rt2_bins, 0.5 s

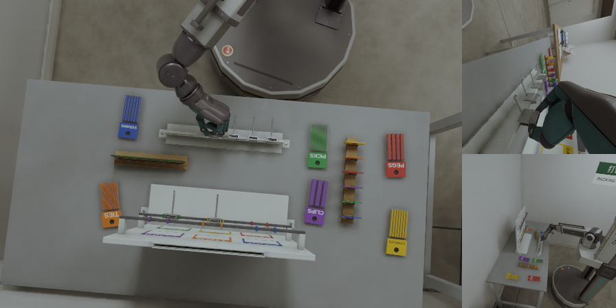R 598 -53 822, 63 18 -76, -27 96 0, 7, tips 15 27 122, 16 64 122, 6 34 81, -8 30 74, -17 31 65. Base. Camera 757 50 2066, -9 -3 -99, -34 94 0

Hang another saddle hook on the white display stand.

0 156 159 180 126 131 128 255 128 128 128 128 128 128 128 127 123 128 127 124 128 127 125 128 128 128
